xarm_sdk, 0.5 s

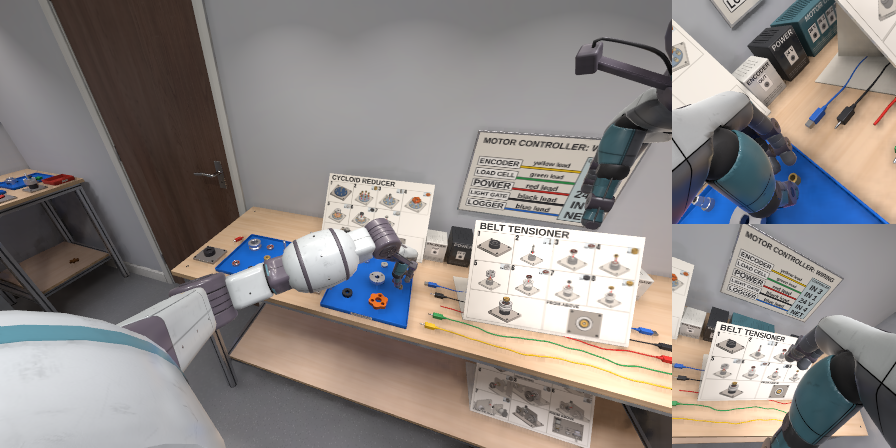R 694 0 482, 0 0 -100, 100 0 0, 119, tips 21 -13 152, 30 130 154, 6 130 155. L 778 322 52, 3 0 -100, -100 0 -3, 19, tips 22 -38 153, 34 -78 155, 9 -78 154. Camera 155 59 665, 64 56 -53, 66 -75 0
right.set_servo_cartesian([694.1, -0.3, 482.4, -180.0, 0.0, 90.0])
right.set_gripper_position(850)
right.move_thumb(21.3, -13.5, 151.9)
right.move_index(30.0, 129.6, 153.6)
right.move_middle(5.7, 130.3, 154.5)
left.set_servo_cartesian([778.0, 321.8, 51.9, -178.4, -0.1, -90.1])
left.set_gripper_position(137)
left.move_thumb(21.6, -38.4, 153.1)
left.move_index(33.9, -77.7, 154.6)
left.move_middle(8.6, -78.1, 153.9)

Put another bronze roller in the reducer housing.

right.set_servo_cartesian([693.6, 0.1, 482.8, -180.0, -0.1, 90.1])
left.set_servo_cartesian([777.8, 322.9, 44.4, -178.2, 0.3, -90.1])
left.move_thumb(21.7, -38.5, 153.2)
left.move_index(33.9, -78.0, 154.6)
